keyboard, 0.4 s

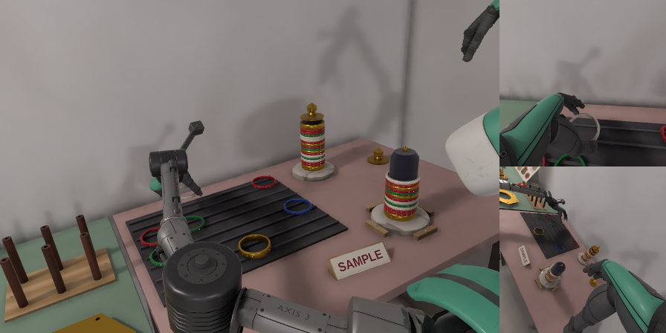R 446 142 713, 1 100 0, -81 1 58, 96, tips 15 -12 123, 21 106 124, 4 106 125, -13 107 122, -28 104 102. L -195 427 853, 31 82 49, 77 8 -63, 66, tips 18 -12 126, 24 -97 126, 3 -90 126, -10 -40 66, -21 -39 59. Base. Camera 507, -4 41 91, 100 9 0

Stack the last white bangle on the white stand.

L> d77 r47 s15 e7 x15
